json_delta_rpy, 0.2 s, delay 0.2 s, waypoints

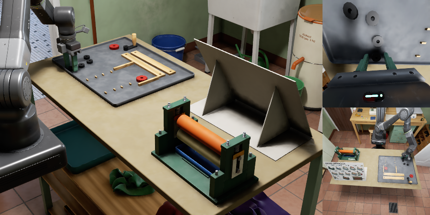R 451 402 22, 0 -1 -100, 14 -99 1, 45. Base. Camera -288 -1275 890, 50 70 -51, 81 -59 -1

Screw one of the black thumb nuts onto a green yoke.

{"arm": {"position": {"x": -0.4, "y": -0.7, "z": -2.7}, "grip": 0.05}, "base": {"forward": 0.0, "left": 0.1, "turn_left": 0.0}}
